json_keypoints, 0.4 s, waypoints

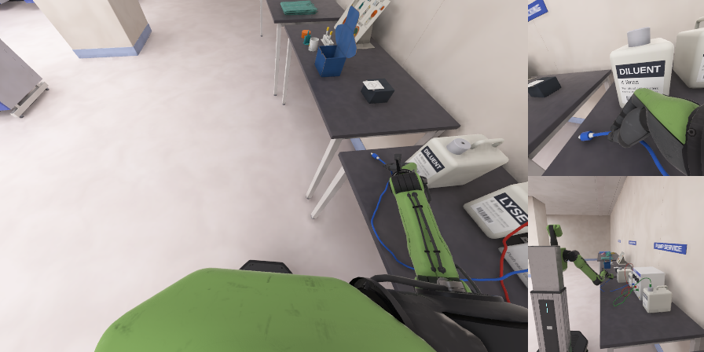R 570 -474 42, 68 13 -72, 21 -98 3, 0, tips 15 37 125, 16 53 126, 7 45 63, -10 43 56. Base. Head 4 58. Camera 119 4 627, 53 4 -85, 7 -100 0
{"arm": {"points": [487.9, -489.2, 128.6, 568.0, -464.2, 42.2, 572.2, -483.7, 42.8], "thumb": [15.2, 36.9, 124.7], "index": [16.4, 52.5, 125.9], "middle": [6.7, 44.7, 63.1], "ring": [-10.2, 43.3, 55.9]}, "base": [0.0, 0.0, 0.000], "head": [0.071, 1.011]}

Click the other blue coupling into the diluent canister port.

{"arm": {"points": [457.8, -495.3, 105.5, 537.5, -467.0, 19.8, 542.3, -486.4, 20.2], "thumb": [21.0, 79.9, 99.3], "index": [26.4, 8.9, 96.1], "middle": [6.7, 43.4, 64.6], "ring": [-10.1, 41.6, 56.5]}}
